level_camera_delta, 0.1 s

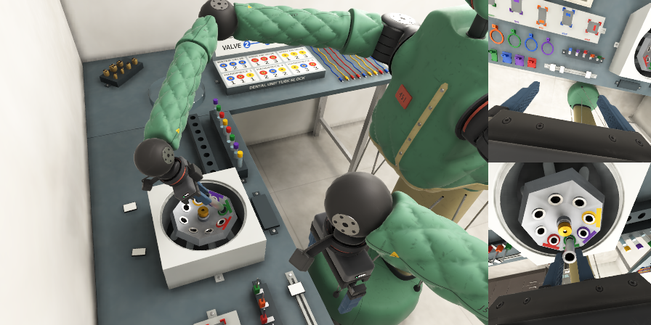R -92 762 598, 48 86 16, -32 0 95, 24. L 161 597 294, 0 100 0, -31 0 95, 110. Base. Camera 947, 1 73 69, 100 -2 0

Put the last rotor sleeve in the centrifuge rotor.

R502502500500500500476 L500500500 B500500500
